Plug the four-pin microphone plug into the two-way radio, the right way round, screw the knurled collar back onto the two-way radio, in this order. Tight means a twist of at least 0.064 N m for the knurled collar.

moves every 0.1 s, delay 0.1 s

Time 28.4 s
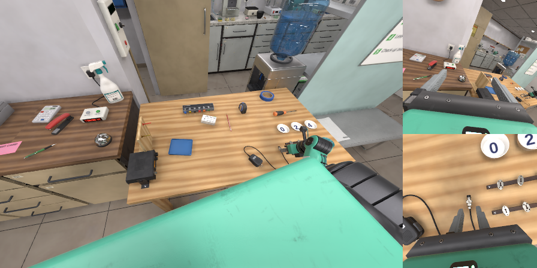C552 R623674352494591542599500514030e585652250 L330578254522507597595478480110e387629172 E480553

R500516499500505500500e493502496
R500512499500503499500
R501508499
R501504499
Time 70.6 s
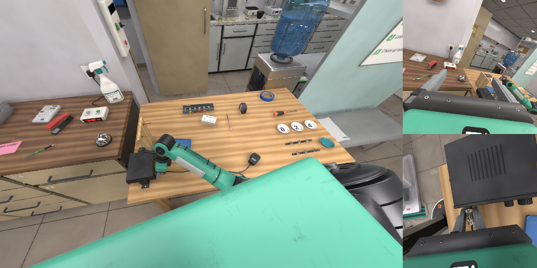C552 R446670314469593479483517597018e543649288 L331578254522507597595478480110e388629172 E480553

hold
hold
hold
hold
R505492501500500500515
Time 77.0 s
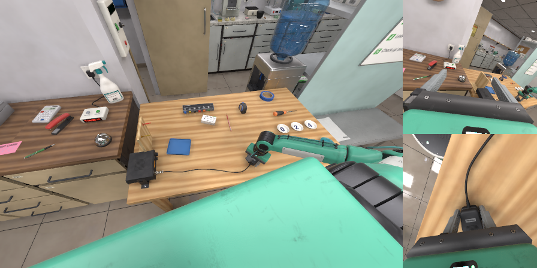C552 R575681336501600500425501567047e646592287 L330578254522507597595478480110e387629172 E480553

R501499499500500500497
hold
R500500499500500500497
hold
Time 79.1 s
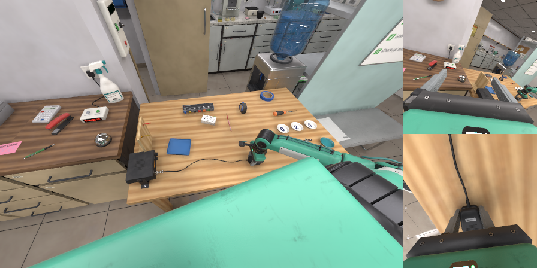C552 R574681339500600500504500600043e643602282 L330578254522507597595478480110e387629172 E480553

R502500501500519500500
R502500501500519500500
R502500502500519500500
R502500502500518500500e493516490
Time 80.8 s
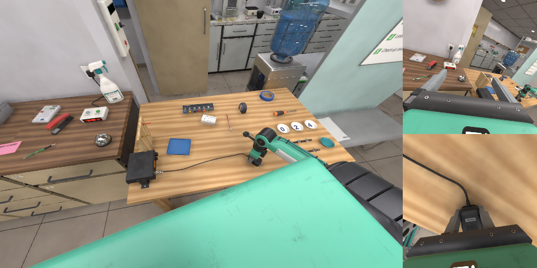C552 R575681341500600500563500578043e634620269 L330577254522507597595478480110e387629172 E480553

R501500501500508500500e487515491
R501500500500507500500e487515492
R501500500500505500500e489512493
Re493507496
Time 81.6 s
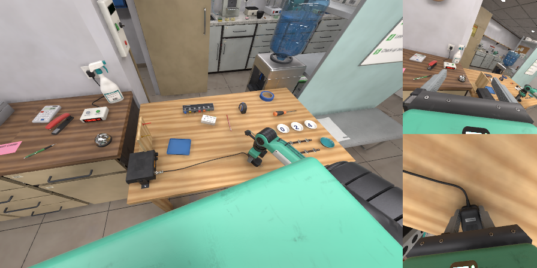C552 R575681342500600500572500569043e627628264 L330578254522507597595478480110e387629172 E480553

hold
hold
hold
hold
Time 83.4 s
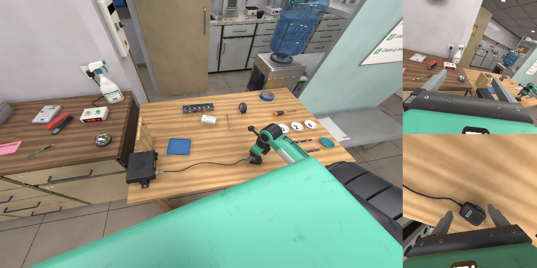C552 R575671342496600505574499567085e627628262 L330577254522507597595478480110e387629172 E480553

R499469502510506508500e493507480
R498469502511506508500e490509478
R499471503512506509500e482514477
R499474503511505508500e475519478
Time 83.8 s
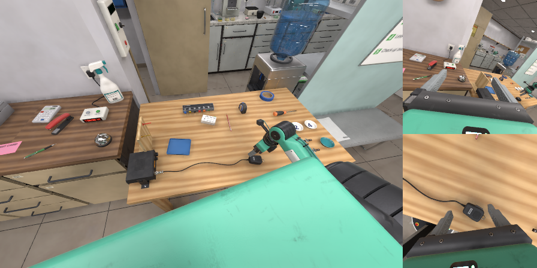C552 R574657344486597521580499561085e623632254 L330578254522507597595478480110e387629172 E480553

R500478502509505507500e471521482
R500483502507504506500e474517488
R500487501506503504500e480512491
R500493500e489506496
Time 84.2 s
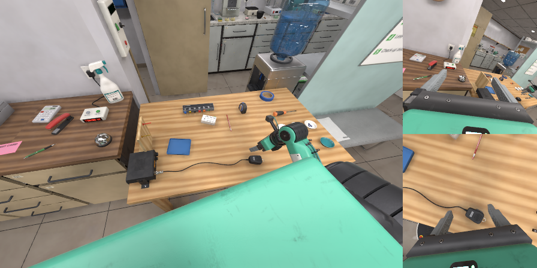C552 R574649345478592534583500555085e613639247 L330578254522507597595478480110e387629172 E480553

hold
R501500500
hold
hold
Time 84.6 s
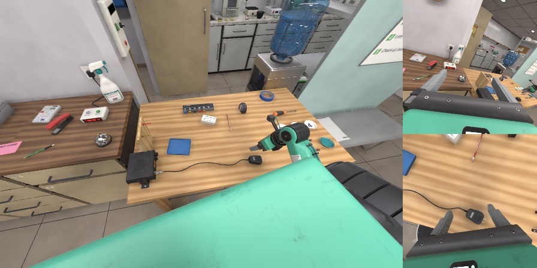C552 R573648345478591535584499555085e610641246 L330578254522507597595478480110e387629172 E480553

hold
hold
hold
hold
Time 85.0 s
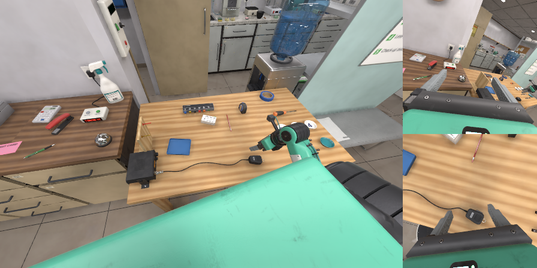C552 R573648345478591535584499555085e610641246 L330578254522507597595478480110e387629172 E480553

hold
hold
hold
hold
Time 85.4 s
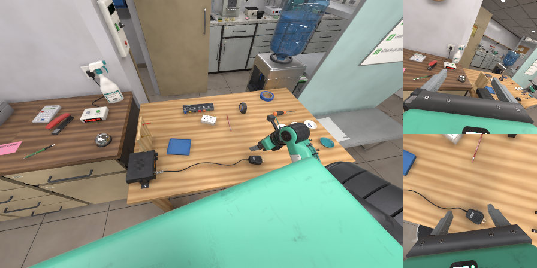C552 R573648345478591535584499555085e610641246 L330578254522507597595478480110e387629172 E480553

done
